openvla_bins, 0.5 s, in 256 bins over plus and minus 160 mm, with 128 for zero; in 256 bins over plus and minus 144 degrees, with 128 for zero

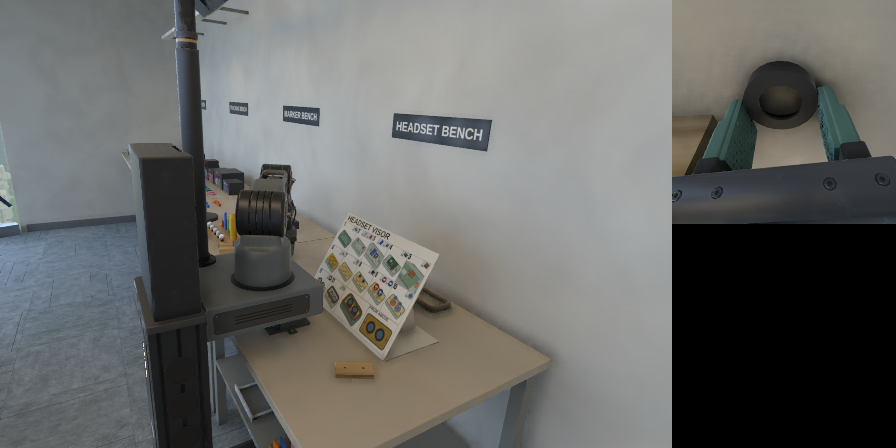R -216 115 1626, -5 96 29, 93 -6 37, 54. Base. Camera 610, 5 -96 -29

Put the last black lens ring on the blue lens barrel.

130 105 120 128 128 128 126 128 128 128
